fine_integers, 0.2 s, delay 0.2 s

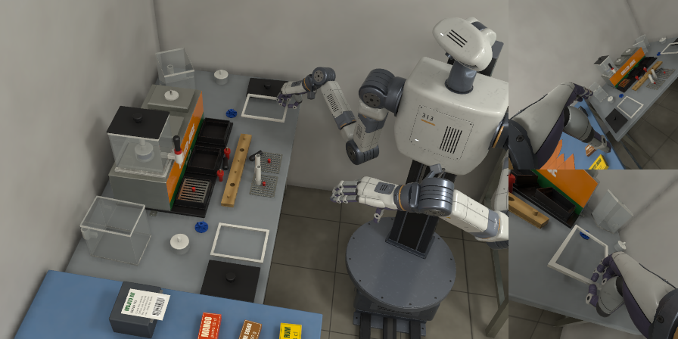R -109 -626 41, 5 -16 -99, 21 -96 17, 0, tips 17 35 106, 19 54 108, 6 45 63, -10 43 56, -22 42 51. L 573 -88 458, 0 -36 -93, 0 93 -36, 96, tips 15 12 123, 21 -106 124, 4 -106 125, -13 -107 122, -28 -104 102. Base. Camera 1470 130 1527, -59 -34 -73, -50 87 1
-10930,-62623,4075,29569,3275,411,26,1676,3459,10612,1917,5431,10844,633,4538,6254,-1021,4261,5567,-2210,4187,5086,57276,-8779,45815,-59,30884,-5746,9600,1503,1196,12309,2111,-10564,12424,401,-10617,12530,-1255,-10692,12153,-2814,-10436,10223,0,0,0

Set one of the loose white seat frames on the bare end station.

-4653,-66515,10723,29950,3458,164,0,1819,3852,10368,2025,4758,10437,635,4547,6256,-1045,4241,5571,-2169,4194,5100,57295,-8791,45803,-58,30886,-5746,9600,1503,1196,12309,2111,-10564,12424,401,-10617,12531,-1256,-10692,12153,-2815,-10435,10223,4,8,1
